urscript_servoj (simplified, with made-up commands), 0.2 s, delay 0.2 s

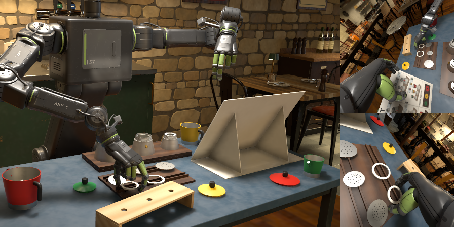R joints 66 44 -94 98 42 -40 44, 516 -131 27, 3 2 -100, 86 50 4, 62, tips 15 8 125, 23 85 126, 7 85 125, -10 40 66, -21 39 60. L joints 94 66 -73 103 103 -73 -11, 471 253 332, -1 0 -100, -64 77 1, 63, tips 15 -7 125, 24 -86 125, 7 -86 125, -10 -40 66, -22 -39 60. Torso joints 475. Base. Camera 1501 -795 567, -75 61 -26, 62 78 6
right: servoj([1.1513, 0.7677, -1.6377, 1.7116, 0.7274, -0.7005, 0.7655])
right: rq_move(91)
right: set_thumb([0.015, 0.008, 0.125])
right: set_index([0.023, 0.085, 0.126])
right: set_middle([0.007, 0.085, 0.125])
right: set_ring([-0.010, 0.040, 0.066])
right: set_little([-0.021, 0.039, 0.060])
left: servoj([1.6360, 1.1461, -1.2718, 1.8050, 1.8062, -1.2824, -0.1838])
left: rq_move(86)
left: set_thumb([0.015, -0.007, 0.125])
left: set_index([0.024, -0.086, 0.125])
left: set_middle([0.007, -0.086, 0.125])
left: set_ring([-0.010, -0.040, 0.066])
left: set_little([-0.022, -0.039, 0.060])
set_torso([0.475])
set_base([0.000, 0.000, 0.0000])

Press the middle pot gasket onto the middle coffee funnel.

right: servoj([1.1409, 0.7626, -1.6299, 1.7123, 0.7052, -0.7150, 0.7924])
right: rq_move(123)
right: set_thumb([0.015, 0.015, 0.125])
right: set_index([0.023, 0.080, 0.126])
right: set_middle([0.007, 0.079, 0.125])
left: set_little([-0.021, -0.040, 0.059])
set_base([0.000, 0.000, -0.0003])
